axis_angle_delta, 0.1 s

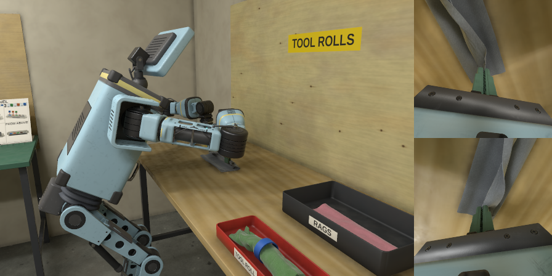R 489 -104 44, 8 15 -99, 82 55 15, 2. L 495 111 46, 6 -14 -99, -77 63 -13, 2. Base. Camera -137 -1403 501, 37 90 -24, 92 -38 -2

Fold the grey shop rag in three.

right position: -1.0 0.1 -1.1; rotation: -0.57 -0.03 0.82 7.3; gripper: 0.4
left position: -1.0 -0.1 -1.1; rotation: 0.53 -0.04 -0.85 7.6; gripper: 0.3
base: 0.0 0.0 0.0
